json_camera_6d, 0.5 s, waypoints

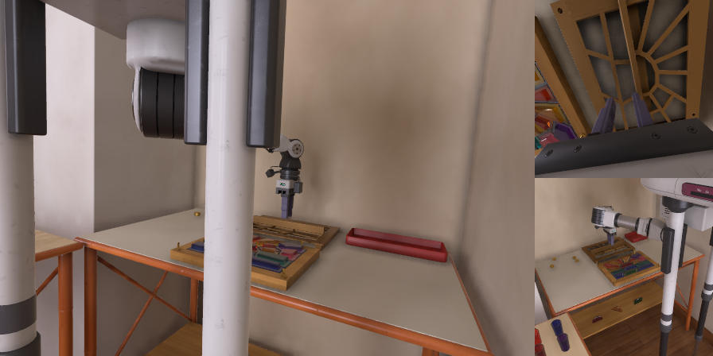R 67 123 1023, -6 99 9, 43 -6 90, 30. Base. Camera 297, 6 -99 -10
{"arm": {"position": [0.067, 0.123, 1.023], "rotation": [-0.900, -0.096, 0.426, 0.432, -0.057, 0.900], "gripper": 0.030}, "base": [0.000, 0.000, 0.000]}

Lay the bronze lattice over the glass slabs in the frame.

{"arm": {"position": [0.073, 0.126, 1.056], "rotation": [-0.900, -0.100, 0.424, 0.431, -0.065, 0.900], "gripper": 0.030}, "base": [0.000, 0.000, 0.000]}
